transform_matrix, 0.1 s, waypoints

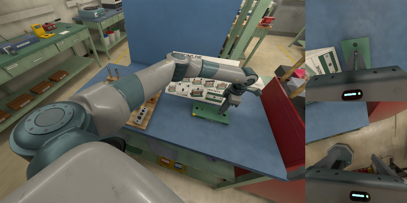R 438 -284 232, 0 0 -100, 0 -100 0, 128. L 726 26 56, 0 -1 -100, -92 -38 0, 9. Base. Head 42 48. Camera 112 50 642, 49 45 -75, 67 -74 0
right matrix: 1.000 0.000 -0.002 0.438 0.000 -1.000 0.002 -0.284 -0.002 -0.002 -1.000 0.232; gripper: 0.128
left matrix: 0.382 -0.924 0.004 0.726 -0.924 -0.382 -0.008 0.026 0.009 -0.001 -1.000 0.056; gripper: 0.009
base: 0.000 0.000 0.000
head: 0.734 0.844

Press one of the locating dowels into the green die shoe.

right matrix: 1.000 0.000 -0.001 0.439 0.000 -1.000 0.000 -0.283 -0.001 0.000 -1.000 0.233
left matrix: 0.374 -0.927 0.000 0.724 -0.927 -0.374 -0.001 0.030 0.001 0.000 -1.000 0.041; gripper: 0.000
